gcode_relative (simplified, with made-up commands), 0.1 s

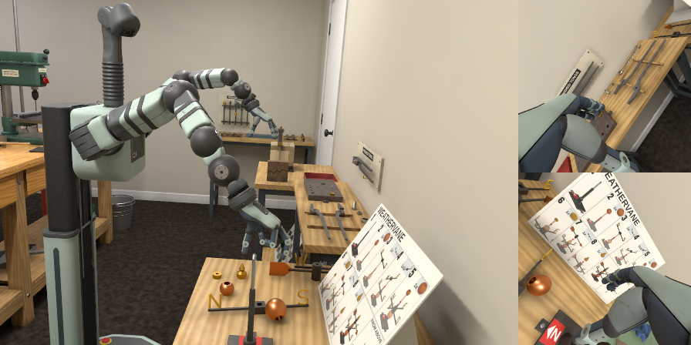R 563 -489 203, -1 -8 -100, 99 -12 0, 74, tips 12 -4 105, 20 83 105, 5 82 106, -9 34 56. L 540 332 345, -1 0 -100, -98 17 1, 81, tips 13 10 103, 18 -89 104, 3 -89 105, -11 -90 102. Base. Camera 551 -1338 582, -1 97 -23, 100 2 5

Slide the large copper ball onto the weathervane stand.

T1 G91 G1 X1.7 Y10.0 Z-10.1 A-3.1 B0.3 C2.6 S73.9
